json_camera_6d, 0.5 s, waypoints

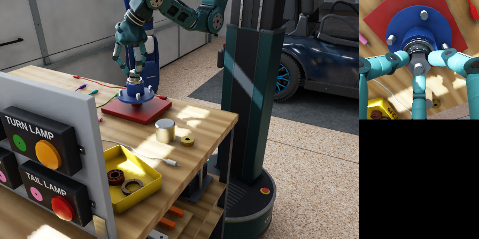R -149 -161 951, 0 88 48, 100 3 -6, 28, tips 0 -23 151, 19 11 151, -19 11 151. Base. Camera 1308, 0 -87 -49
{"arm": {"position": [-0.149, -0.161, 0.951], "rotation": [0.062, -0.483, 0.873, 0.998, 0.027, -0.055], "gripper": 0.028, "thumb": [0.000, -0.023, 0.151], "index": [0.019, 0.011, 0.151], "middle": [-0.019, 0.011, 0.151]}, "base": [0.000, 0.000, 0.000]}

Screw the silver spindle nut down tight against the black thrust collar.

{"arm": {"position": [-0.149, -0.160, 0.951], "rotation": [0.062, -0.483, 0.873, 0.998, 0.028, -0.055], "gripper": 0.034, "thumb": [0.000, -0.024, 0.152], "index": [0.021, 0.012, 0.152], "middle": [-0.020, 0.012, 0.152]}, "base": [0.000, 0.000, 0.000]}
